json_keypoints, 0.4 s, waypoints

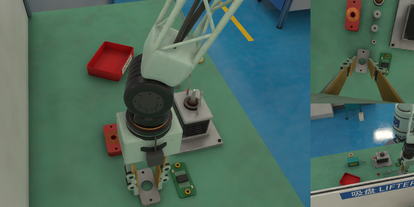R 438 620 25, 0 0 -100, -25 -97 0, 47. Base. Camera 102 818 732, 58 -36 -73, -50 -87 3
{"arm": {"points": [438.3, 620.1, 145.0, 446.6, 652.7, 25.0, 429.9, 587.8, 24.9]}, "base": [0.0, 0.0, 0.000]}

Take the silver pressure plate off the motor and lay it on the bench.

{"arm": {"points": [438.3, 620.1, 144.0, 448.1, 658.8, 24.0, 428.4, 581.8, 23.9]}, "base": [-0.2, 0.0, 0.000]}
